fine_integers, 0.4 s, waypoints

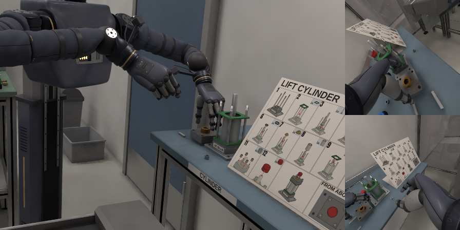R 495 -64 205, 12 69 -71, 99 -17 0, 12, tips 15 28 125, 15 66 126, 6 43 74, -10 40 66, -21 39 59. L 485 192 64, 7 -4 -100, -86 50 -8, 91, tips 15 6 125, 23 -100 125, 6 -100 125, -10 -40 66, -21 -39 59. Base. Camera 1055 -956 427, -51 82 -26, 84 54 9
49458,-6396,20485,-19271,-16298,-8004,1184,1529,2800,12457,1543,6624,12600,611,4345,7407,-1003,4048,6604,-2100,3947,5944,48455,19172,6382,-15537,26819,-1140,9080,1484,604,12451,2345,-9979,12526,607,-9975,12532,-966,-4022,6591,-2144,-3931,5949,0,0,0

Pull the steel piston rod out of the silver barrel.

49474,-6398,20479,-19274,-16297,-8002,1235,1537,2755,12460,1497,6678,12595,612,4358,7337,-1007,4048,6517,-2070,3944,5939,48529,19124,7713,-15533,26818,-1168,8066,1484,-196,12451,2345,-9078,12526,607,-9175,12532,-967,-4030,6583,-2087,-3885,5978,-3,3,-4
